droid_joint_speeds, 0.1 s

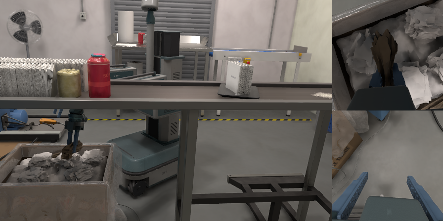R joints 5 4 17 0 -69 -1, 556 -215 540, 36 -3 -93, -8 -100 0, 80. L joints 10 94 88 -10 -70 29, 694 329 541, 30 23 -93, 61 -79 0, 16. Torso joints 273. Camera 1151 1493 1152, -64 -70 -32, -75 66 4

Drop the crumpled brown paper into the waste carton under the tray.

[0.00, 0.000, 0.000, 0.00, 0.00, 0.00, 0.00, -0.05, 0.090, 0.090, -0.28, 0.00, 0.51, 0.85, 0.000]
